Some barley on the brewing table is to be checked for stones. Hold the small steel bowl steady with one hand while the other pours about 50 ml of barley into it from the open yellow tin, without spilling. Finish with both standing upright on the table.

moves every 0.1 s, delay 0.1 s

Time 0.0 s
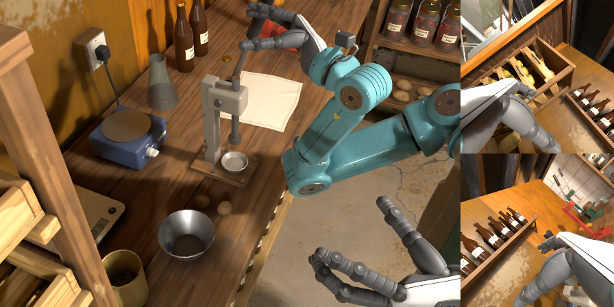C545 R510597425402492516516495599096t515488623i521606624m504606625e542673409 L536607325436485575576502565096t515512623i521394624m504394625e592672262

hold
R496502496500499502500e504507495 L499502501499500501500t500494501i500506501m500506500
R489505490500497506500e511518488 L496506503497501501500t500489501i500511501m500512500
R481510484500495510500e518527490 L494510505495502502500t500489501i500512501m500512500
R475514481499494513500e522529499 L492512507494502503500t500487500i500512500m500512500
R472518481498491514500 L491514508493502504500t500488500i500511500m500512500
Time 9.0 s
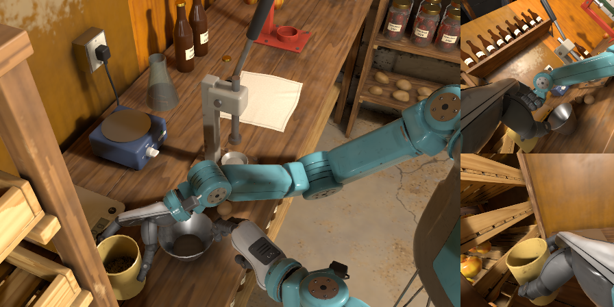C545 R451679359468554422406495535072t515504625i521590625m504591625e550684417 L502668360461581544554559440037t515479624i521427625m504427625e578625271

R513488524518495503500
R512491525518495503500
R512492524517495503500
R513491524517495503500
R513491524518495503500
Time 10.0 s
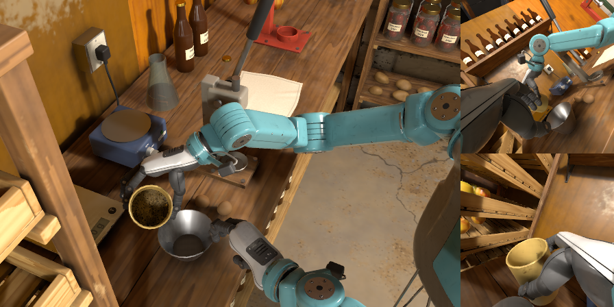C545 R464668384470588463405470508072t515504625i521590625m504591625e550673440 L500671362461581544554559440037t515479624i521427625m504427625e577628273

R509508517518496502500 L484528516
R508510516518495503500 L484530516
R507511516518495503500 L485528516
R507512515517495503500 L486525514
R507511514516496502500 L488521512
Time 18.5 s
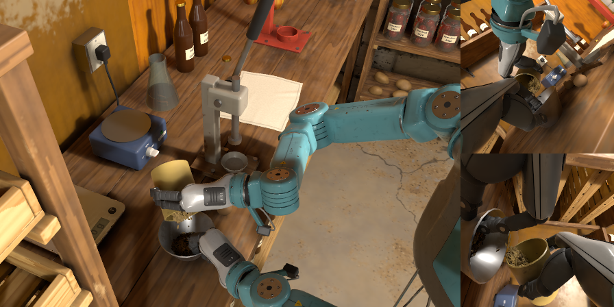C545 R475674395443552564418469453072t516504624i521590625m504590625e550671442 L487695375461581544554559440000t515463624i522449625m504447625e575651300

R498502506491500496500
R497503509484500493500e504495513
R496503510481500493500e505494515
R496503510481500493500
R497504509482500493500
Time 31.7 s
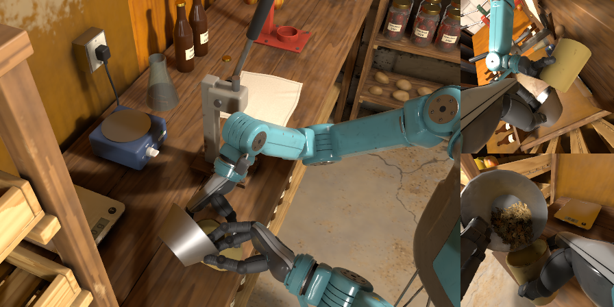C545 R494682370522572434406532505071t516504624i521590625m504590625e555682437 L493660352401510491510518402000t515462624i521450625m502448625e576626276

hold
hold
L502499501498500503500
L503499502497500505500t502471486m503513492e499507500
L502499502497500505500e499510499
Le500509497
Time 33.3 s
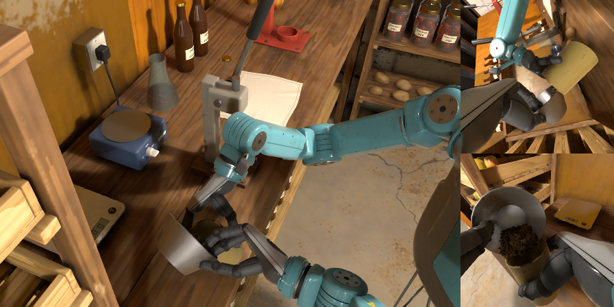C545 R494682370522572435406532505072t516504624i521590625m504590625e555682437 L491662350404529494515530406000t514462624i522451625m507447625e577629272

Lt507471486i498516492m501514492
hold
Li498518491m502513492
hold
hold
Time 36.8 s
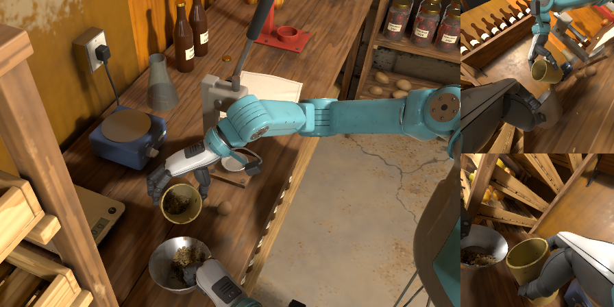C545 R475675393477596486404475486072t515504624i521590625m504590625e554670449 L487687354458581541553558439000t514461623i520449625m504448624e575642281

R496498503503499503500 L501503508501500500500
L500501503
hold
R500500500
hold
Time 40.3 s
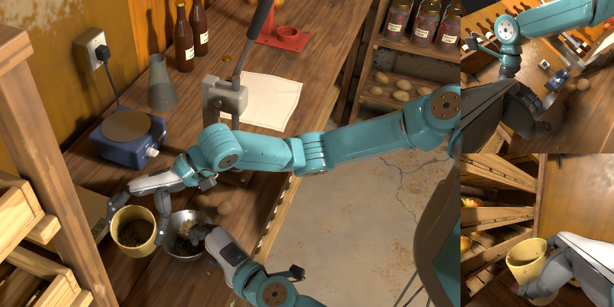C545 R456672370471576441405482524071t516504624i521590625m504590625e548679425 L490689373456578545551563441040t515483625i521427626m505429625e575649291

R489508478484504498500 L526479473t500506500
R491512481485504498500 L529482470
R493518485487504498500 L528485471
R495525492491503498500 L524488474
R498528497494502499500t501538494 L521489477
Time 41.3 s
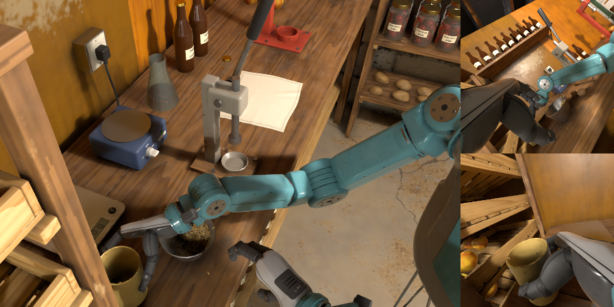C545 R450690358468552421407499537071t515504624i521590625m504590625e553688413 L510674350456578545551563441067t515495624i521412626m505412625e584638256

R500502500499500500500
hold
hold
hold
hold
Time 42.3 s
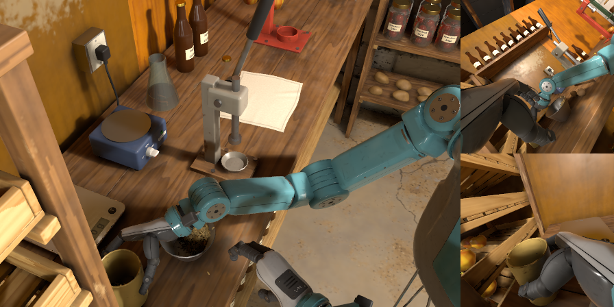C545 R450692358468551420407500537071t515504624i521590625m504590625e554688413 L510674350456578545551563441067t515495624i521412626m505412625e584638257

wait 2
Rt502523499i500486500m500492500
Rt500504500i500498500m500499500
R501499501t500499500i500501500m500501500
Rt500499500i500502500m500502500
R500499502t500499500i500502500m500502500
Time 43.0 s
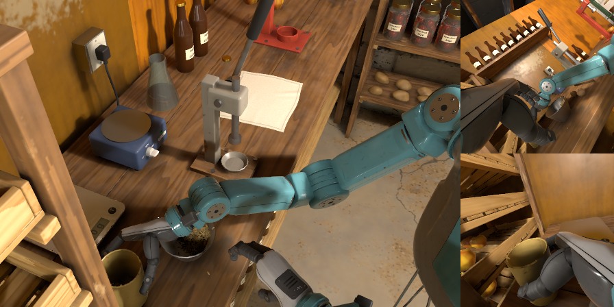C545 R450692358468551420407499537075t515502624i521591625m504591625e554688413 L510674350456578545551563441067t515495624i521412626m505412625e584638257

R500498502t500499500i500502500m500503500
R502496504t500493500i500507500m500507500
R503494507t500490500i500508501m500512500
R505489513t500488499i500508500m500511500
R507483519i500507499e501499519
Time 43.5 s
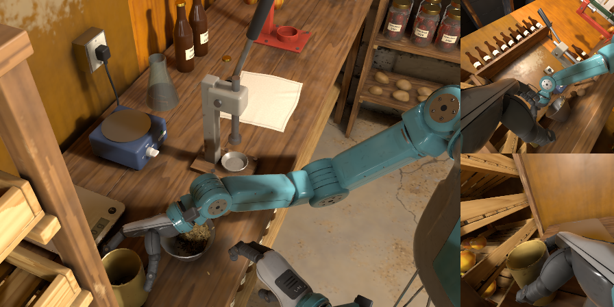C545 R451690360468551420407499537090t515494624i521599626m504599626e554689415 L510674350456578545551563441067t515495624i521412626m505412625e584638257

R509476523t500497499
R510471525
R509466524
R508463522
R507464519
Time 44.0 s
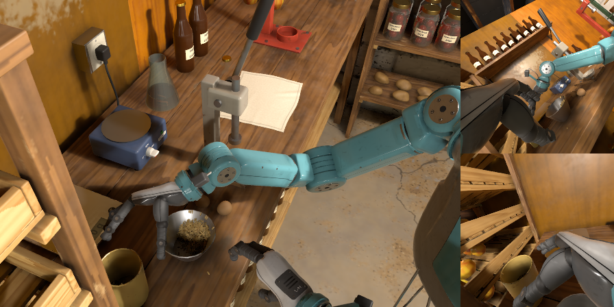C545 R456677371468551420407499537096t515487623i521604625m504606625e555687425 L510674350456578545551563441067t515495624i521412626m505412625e584638256

R506468516
R505472514
R504477511
R503487506
R501495502
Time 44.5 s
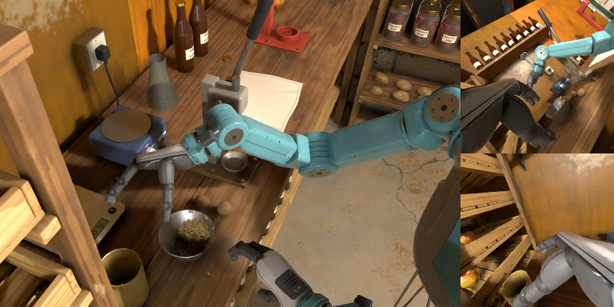C545 R459662379468551420407499537096t515487623i521604625m504606625e552682430 L510674350456578545551563441067t515495624i521412626m505412625e584638257

hold
hold
hold
R500500500
hold
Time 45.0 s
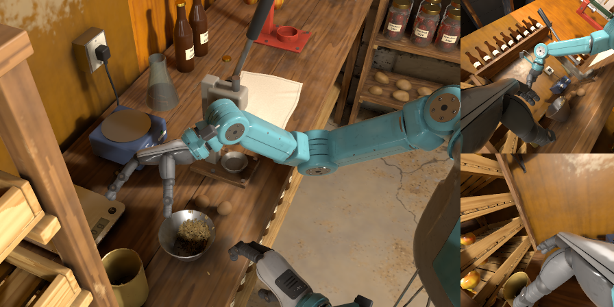C545 R459660379468551420407499537096t515487623i521604625m504606625e552681431 L510674350456578545551563441067t515495624i521412626m505412625e584638257

hold
hold
hold
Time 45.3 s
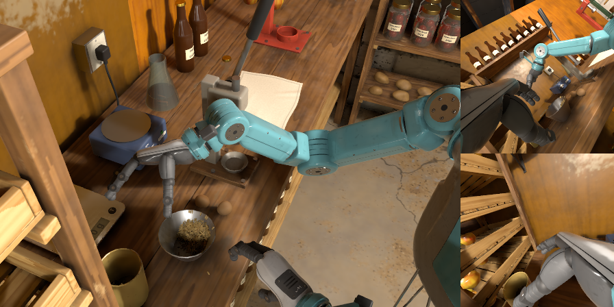C545 R459660379468551420407499537096t515487623i521604625m504606625e552681431 L510674350456578545551563441067t515495624i521412626m505412625e584638257

hold
hold
hold
hold
hold
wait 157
done
